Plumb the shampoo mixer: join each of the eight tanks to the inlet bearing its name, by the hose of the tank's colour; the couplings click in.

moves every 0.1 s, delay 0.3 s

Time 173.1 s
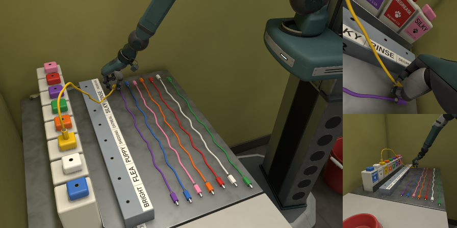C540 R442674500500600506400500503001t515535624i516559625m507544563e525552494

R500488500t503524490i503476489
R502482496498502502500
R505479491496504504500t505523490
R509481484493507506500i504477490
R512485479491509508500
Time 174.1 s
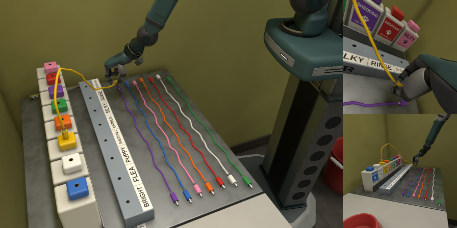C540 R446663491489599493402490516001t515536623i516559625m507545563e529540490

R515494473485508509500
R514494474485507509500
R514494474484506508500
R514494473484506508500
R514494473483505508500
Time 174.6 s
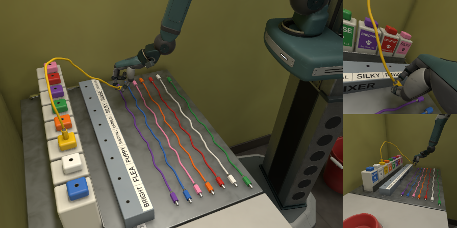C540 R453659477470592473408480535001t516536623i516559625m507545563e530537485

R514495474483504507500
R514495474483504507500
R513495474483503507500
R512495474483502507500
R507496474482502506500
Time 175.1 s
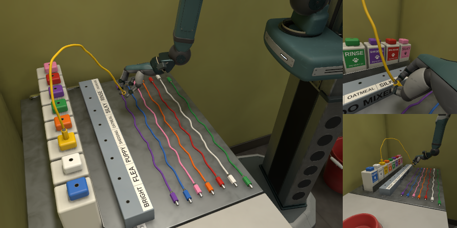C540 R460656463455576453416481550001t516536623i516559625m507545563e530538478

R501498475482502505500
R487499476482502505500
R475501478482502505500
R463503481484502505500
R458506485486502504500
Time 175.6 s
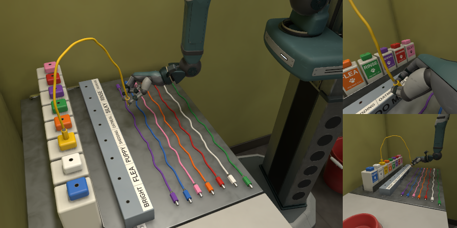C540 R464652450445553435420489559001t516536623i516559625m507545563e528543471

R460508489489502503500
R467511493492502502500
R478513496495501501500
R489514499
R496510501
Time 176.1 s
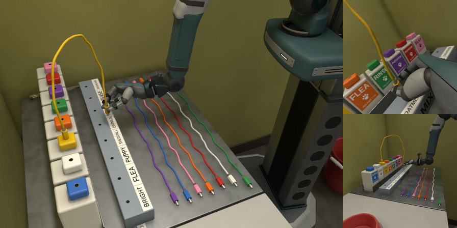C540 R446654440440529426422500563001t516536623i516559625m507545563e525556467

R499505502500500500500t504522492i504476489
hold
hold
hold
hold
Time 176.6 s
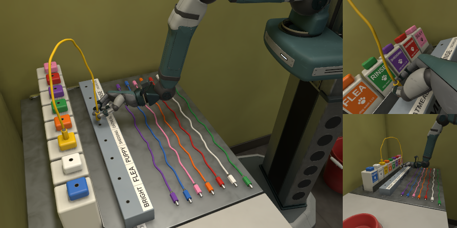C540 R440659439439525425423502564001t516536623i516559625m507545563e523565466

hold
hold
hold
hold
hold
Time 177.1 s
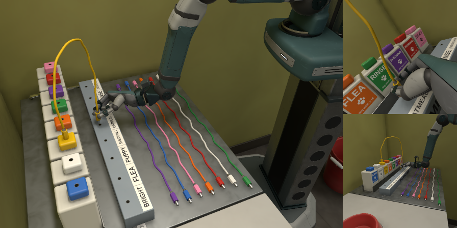C540 R440659439439525425423502564001t516536624i516559625m507545563e523565466

hold
hold
hold
R501503501
R502507501500500500500
R502508501
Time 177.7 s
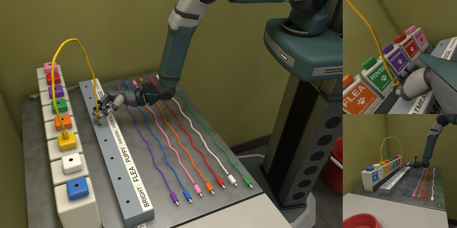C540 R440659439439525425423502564001t516536624i516559625m507545563e523565467

R501506501
R501505500
R500504500
R500503500
hold
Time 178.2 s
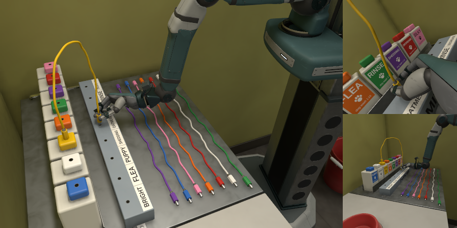C540 R441662439439525425423502564001t516536624i516559625m507545563e523567467

hold
hold
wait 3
R499499499504499498500
R499498498508498496500t502523491i504476489
R499500498
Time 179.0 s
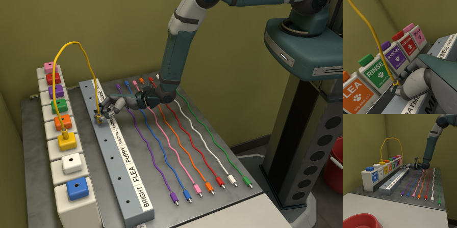C540 R441662439438525425423502564001t517536624i517559625m507545563e523568467

R500504499
R500506500
R500508500
R501509500
R501510500501500499500t500522491
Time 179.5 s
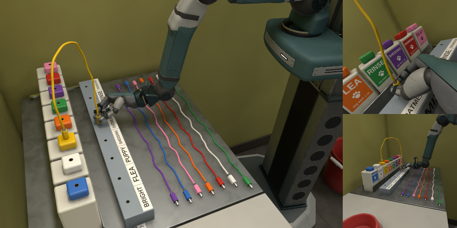C540 R441662439441532426422500563001t517536624i516558625m507545563e523565466

R501509500
R501510500
hold
R502507500t497521491
R502501501
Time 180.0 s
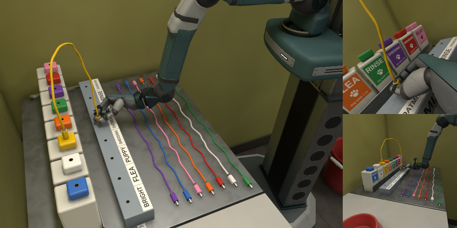C540 R440664439440532426422499563000t519537624i516558625m507545563e523568466

R502497501
R502496501
hold
hold
hold
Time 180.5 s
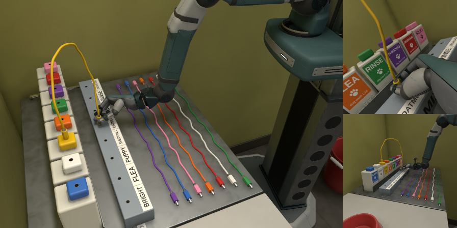C540 R440664439441533426422499563000t519537624i516558625m507545563e523567466

Rt498521491i505476489
hold
R500499500
hold
hold
